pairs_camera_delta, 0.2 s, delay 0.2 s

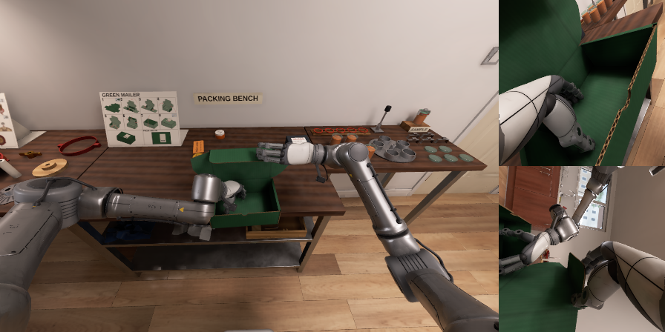R 57 -44 609, -75 -20 63, -65 9 -75, 51, tips 13 17 134, 24 84 136, 7 86 135, -11 87 131. L -57 156 717, 0 74 67, -48 59 -65, 85, tips 10 0 134, 25 -101 136, 6 -102 135, -12 -103 131. Base. Camera 1387, 0 -75 -66

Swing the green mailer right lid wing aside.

R: position x=-3 y=+12 z=+10 rotation rx=+15.6 ry=+1.9 rz=-1.5 grip=+4 thumb thumb_x=-1 thumb_y=-3 thumb_z=+0 index index_x=+3 index_y=+3 index_z=+0 middle middle_x=+0 middle_y=+0 middle_z=+0 ring ring_x=+0 ring_y=+0 ring_z=+0 | L: position x=-3 y=+10 z=+8 rotation rx=-0.7 ry=+0.0 rz=-0.1 grip=+4 thumb thumb_x=+0 thumb_y=+3 thumb_z=+0 index index_x=+0 index_y=+0 index_z=+0 middle middle_x=+1 middle_y=+0 middle_z=+1 ring ring_x=+0 ring_y=-5 ring_z=+0 | base forward=+0 left=+0 turn_left=+0.0
